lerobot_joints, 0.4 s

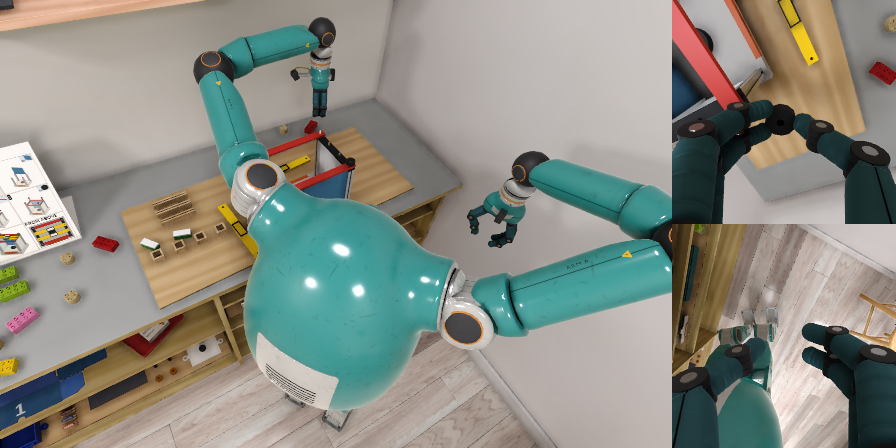R joints -17 139 36 130 127 -63 145, 298 -242 265, 3 1 -100, -6 -100 -1, 31, tips 0 -25 145, 12 23 147, -12 23 147. L joints 97 79 -76 91 -75 95 67, 473 345 288, 0 0 -100, 83 55 1, 17, tips 0 16 144, 12 -17 146, -12 -18 146. Torso joints 486. Base. Camera -393 -124 1001, 56 23 -79, 48 -88 8
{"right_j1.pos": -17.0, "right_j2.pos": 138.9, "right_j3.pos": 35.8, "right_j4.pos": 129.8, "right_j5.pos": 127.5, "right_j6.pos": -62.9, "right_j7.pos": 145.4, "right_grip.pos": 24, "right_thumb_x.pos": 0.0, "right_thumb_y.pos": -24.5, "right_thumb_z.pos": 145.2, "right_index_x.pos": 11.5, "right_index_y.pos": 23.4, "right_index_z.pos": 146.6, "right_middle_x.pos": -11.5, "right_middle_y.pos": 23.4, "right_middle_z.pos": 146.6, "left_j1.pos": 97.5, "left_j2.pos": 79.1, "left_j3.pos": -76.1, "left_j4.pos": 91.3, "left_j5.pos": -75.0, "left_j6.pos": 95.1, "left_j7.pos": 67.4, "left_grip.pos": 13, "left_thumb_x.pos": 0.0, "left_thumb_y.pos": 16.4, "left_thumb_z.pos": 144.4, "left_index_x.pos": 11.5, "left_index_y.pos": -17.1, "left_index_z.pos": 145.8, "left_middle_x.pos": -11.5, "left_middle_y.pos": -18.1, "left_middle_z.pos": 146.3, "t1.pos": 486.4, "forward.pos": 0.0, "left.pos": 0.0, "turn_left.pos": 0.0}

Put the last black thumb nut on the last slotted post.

{"right_j1.pos": -17.0, "right_j2.pos": 138.9, "right_j3.pos": 35.8, "right_j4.pos": 129.8, "right_j5.pos": 127.5, "right_j6.pos": -62.9, "right_j7.pos": 145.4, "right_grip.pos": 24, "right_thumb_x.pos": 0.0, "right_thumb_y.pos": -23.8, "right_thumb_z.pos": 145.2, "right_index_x.pos": 11.5, "right_index_y.pos": 22.8, "right_index_z.pos": 146.3, "right_middle_x.pos": -11.5, "right_middle_y.pos": 22.9, "right_middle_z.pos": 145.9, "left_j1.pos": 99.2, "left_j2.pos": 79.7, "left_j3.pos": -76.2, "left_j4.pos": 99.7, "left_j5.pos": -72.8, "left_j6.pos": 94.2, "left_j7.pos": 99.6, "left_grip.pos": 2, "left_thumb_x.pos": 0.0, "left_thumb_y.pos": 3.3, "left_thumb_z.pos": 138.7, "left_index_x.pos": 11.5, "left_index_y.pos": -5.8, "left_index_z.pos": 141.9, "left_middle_x.pos": -11.5, "left_middle_y.pos": -5.4, "left_middle_z.pos": 142.2, "t1.pos": 486.4, "forward.pos": 0.0, "left.pos": 0.0, "turn_left.pos": 0.0}
